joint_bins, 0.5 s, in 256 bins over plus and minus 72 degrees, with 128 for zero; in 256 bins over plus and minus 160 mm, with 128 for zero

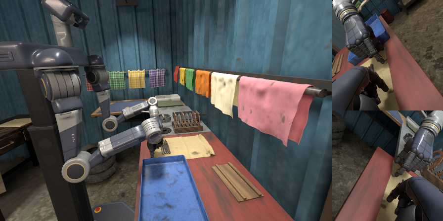R joints 50 11 -59 100 50 -90 -67, 376 -65 839, 1 10 -100, 10 99 10, 41, tips 15 7 125, 15 83 125, 6 43 74, -10 40 66, -21 39 60. L joints -25 12 34 95 38 -106 -85, 389 99 838, 1 -10 -99, -4 99 -10, 41, tips 15 -7 124, 15 -83 125, 6 -44 74, -10 -40 66, -21 -39 59. Torso joints 611. Base. Camera 384 -801 1290, 9 95 -29, 99 -11 -5

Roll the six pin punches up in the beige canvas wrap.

127 129 128 128 127 128 129 120 128 130 128 128 128 128 128 128 128 128 128 128 128 128 128 128 128 127 128 127 128 128 120 128 125 128 128 128 128 128 128 128 128 128 128 128 128 128 128 128 128 128
